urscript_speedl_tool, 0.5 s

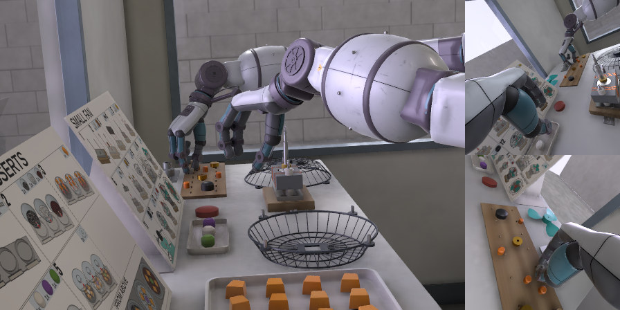R -134 355 1636, 1 100 0, -72 1 -69, 2, tips 21 41 153, 24 73 155, 9 54 90. L 15 239 1166, -24 94 25, 66 35 -67, 40, tips 22 -28 153, 30 -88 154, 6 -88 154. Base. Camera 386, -1 20 98, 100 5 0

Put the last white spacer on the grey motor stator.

speedl(in_tool([0.000, -0.001, -0.068, 0.00, 0.00, 0.00]), a=5) # right
rq_move(255) # right
set_thumb([0.000, 0.000, 0.000]) # right
set_index([0.000, 0.000, 0.000]) # right
set_middle([0.000, 0.001, -0.014]) # right
speedl(in_tool([0.000, 0.000, 0.000, 0.00, 0.00, 0.00]), a=5) # left
rq_move(170) # left
set_thumb([0.000, 0.000, 0.000]) # left
set_index([0.000, 0.000, 0.000]) # left
set_middle([0.000, 0.000, 0.000]) # left
set_base([0.000, 0.000, 0.000])
